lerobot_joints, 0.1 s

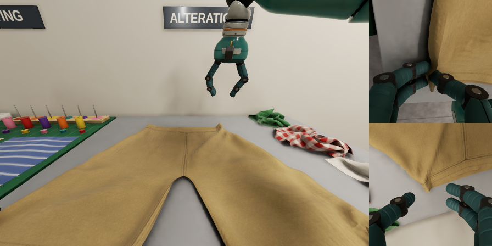R joints 93 44 -50 82 70 -98 -21, 610 -129 940, 20 0 -98, 29 96 6, 44, tips 0 -31 145, 12 30 147, -12 30 147. L joints 101 97 -115 139 -108 49 -24, 298 303 785, 0 -10 -100, 1 -99 10, 0, tips 0 6 142, 12 -8 145, -12 -9 145. Torso joints 431. Base. Head 0 23. Camera 195 0 1002, 92 0 -39, 0 -100 0
{"right_j1.pos": 92.6, "right_j2.pos": 43.8, "right_j3.pos": -50.3, "right_j4.pos": 81.6, "right_j5.pos": 69.5, "right_j6.pos": -98.4, "right_j7.pos": -20.7, "right_grip.pos": 35, "right_thumb_x.pos": 0.0, "right_thumb_y.pos": -31.0, "right_thumb_z.pos": 145.4, "right_index_x.pos": 11.5, "right_index_y.pos": 30.0, "right_index_z.pos": 146.8, "right_middle_x.pos": -11.5, "right_middle_y.pos": 30.1, "right_middle_z.pos": 146.9, "left_j1.pos": 100.8, "left_j2.pos": 97.2, "left_j3.pos": -115.5, "left_j4.pos": 139.0, "left_j5.pos": -108.1, "left_j6.pos": 49.4, "left_j7.pos": -24.4, "left_grip.pos": 0, "left_thumb_x.pos": 0.0, "left_thumb_y.pos": 5.5, "left_thumb_z.pos": 142.0, "left_index_x.pos": 11.5, "left_index_y.pos": -8.4, "left_index_z.pos": 144.9, "left_middle_x.pos": -11.5, "left_middle_y.pos": -9.0, "left_middle_z.pos": 145.2, "t1.pos": 430.7, "forward.pos": 0.0, "left.pos": 0.0, "turn_left.pos": 0.0, "pan.pos": -0.1, "tilt.pos": 22.9}

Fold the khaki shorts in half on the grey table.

{"right_j1.pos": 92.5, "right_j2.pos": 43.9, "right_j3.pos": -50.3, "right_j4.pos": 81.7, "right_j5.pos": 69.5, "right_j6.pos": -98.4, "right_j7.pos": -20.7, "right_grip.pos": 35, "right_thumb_x.pos": 0.0, "right_thumb_y.pos": -30.9, "right_thumb_z.pos": 145.4, "right_index_x.pos": 11.5, "right_index_y.pos": 30.1, "right_index_z.pos": 146.7, "right_middle_x.pos": -11.5, "right_middle_y.pos": 30.3, "right_middle_z.pos": 146.9, "left_j1.pos": 100.9, "left_j2.pos": 96.7, "left_j3.pos": -115.3, "left_j4.pos": 138.9, "left_j5.pos": -108.0, "left_j6.pos": 49.6, "left_j7.pos": -24.5, "left_grip.pos": 0, "left_thumb_x.pos": 0.0, "left_thumb_y.pos": -13.4, "left_thumb_z.pos": 131.0, "left_index_x.pos": 11.5, "left_index_y.pos": 8.3, "left_index_z.pos": 136.7, "left_middle_x.pos": -11.5, "left_middle_y.pos": 7.6, "left_middle_z.pos": 136.8, "t1.pos": 430.7, "forward.pos": 0.0, "left.pos": 0.2, "turn_left.pos": 0.1, "pan.pos": -0.2, "tilt.pos": 22.9}
